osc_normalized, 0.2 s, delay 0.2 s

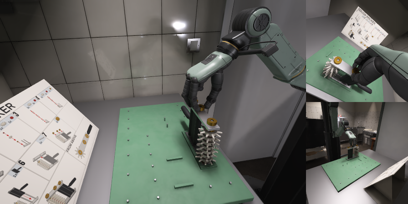R 482 70 193, 0 0 -100, 99 13 0, 18, tips 20 36 148, 31 73 150, 8 74 149, -13 49 75. Base. Camera 631 481 422, 2 -89 -46, -100 0 -4

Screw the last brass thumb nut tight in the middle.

[-0.003, 0.001, 0.000, 0.000, 0.000, -0.432, 0.94, 0.000, 0.000, 0.000, -0.001, -0.006, -0.002, 0.000, 0.000, 0.000, 0.000, 0.004, -0.010, 0.000, 0.000, 0.000]
